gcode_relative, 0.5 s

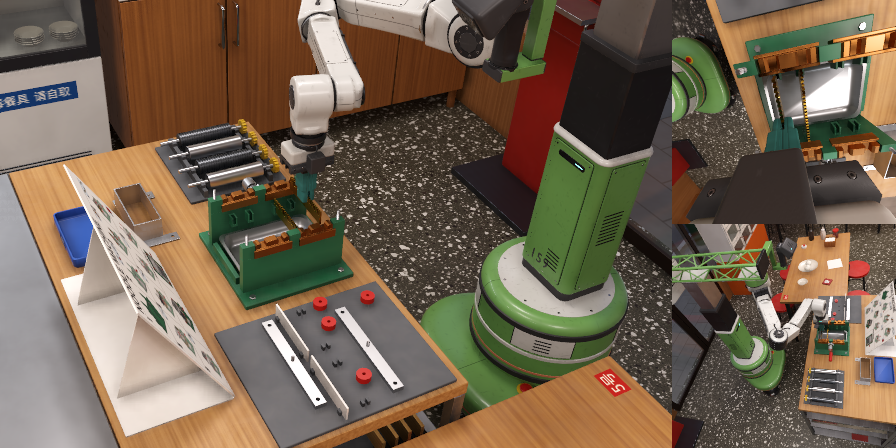R 684 -35 964, 0 0 -100, 100 2 0, 3. Base. Camera 1322 1177 1953, -40 -68 -61, -88 46 6

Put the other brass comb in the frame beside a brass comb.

G91 G1 X0.3 Y-0.1 Z-11.4 A0.0 B0.0 C0.0 S0.4
